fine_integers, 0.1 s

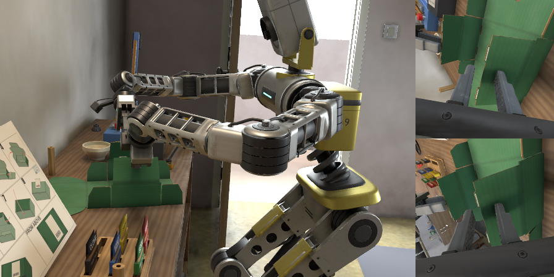R 485 -77 834, -6 76 -65, 5 -65 -76, 30. L 464 81 834, 6 -76 -65, -5 65 -76, 30. Base. Camera 503 1254 1203, -18 -95 -26, -98 17 5
48511,-7710,83364,-22804,-807,392,2997,46352,8052,83397,-1028,28191,-13042,2995,0,0,0

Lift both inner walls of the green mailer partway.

48629,-11824,85135,-24876,-883,311,2994,46101,12211,85069,-1072,29458,-10076,2992,0,-3,-2
